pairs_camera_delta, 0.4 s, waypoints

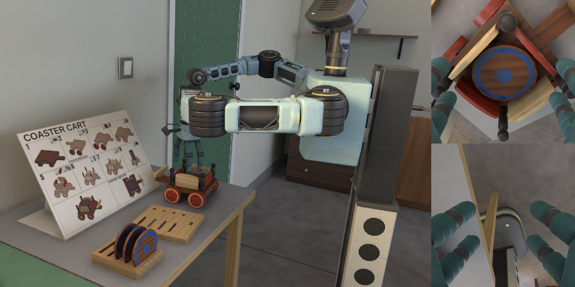R -90 -50 1466, -6 95 29, 56 -21 80, 47, tips 19 -32 131, 19 32 131, -19 31 131, -19 -31 131. L -92 62 1190, -6 96 28, -45 -28 85, 93, tips 19 55 131, 19 -55 131, -19 -55 131, -19 55 131. Base. Camera 533, 5 -96 -28

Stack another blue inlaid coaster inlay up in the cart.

R: position x=+0 y=+0 z=-1 grip=-1 index index_x=+0 index_y=+0 index_z=+0 middle middle_x=+0 middle_y=+0 middle_z=+0 ring ring_x=+0 ring_y=+0 ring_z=+0 | L: position x=-38 y=+5 z=-108 rotation rx=-0.8 ry=+14.5 rz=+4.3 grip=+2 thumb thumb_x=+0 thumb_y=+2 thumb_z=+0 index index_x=+0 index_y=-1 index_z=+0 middle middle_x=+0 middle_y=-2 middle_z=+0 ring ring_x=+0 ring_y=+1 ring_z=+0 | base forward=+0 left=+0 turn_left=+0.0
